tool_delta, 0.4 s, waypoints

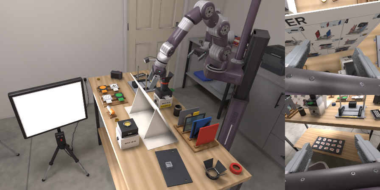R 485 622 1664, -67 35 -65, -70 -2 71, 94. L 72 552 1036, -35 94 3, -3 -5 100, 94. Base. Camera 810, 2 53 85, 100 -4 0

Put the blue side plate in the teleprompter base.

R500499500500500500500 L500499500500500500500 B497485585
